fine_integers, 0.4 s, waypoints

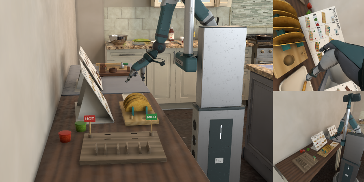R 61 452 155, 30 20 -93, -41 91 6, 68, tips 15 -11 123, 15 102 125, 6 43 74. Base. Camera -1914 694 597, 96 -12 -25, -13 -99 -1
6068,45227,15507,-5715,27279,1977,6843,1490,-1100,12334,1500,10167,12500,614,4319,7435,0,0,0

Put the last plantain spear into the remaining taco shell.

6108,45250,15488,-5708,27280,1976,6862,1472,-1109,12378,1502,10411,12413,615,4320,7447,11075,0,-1
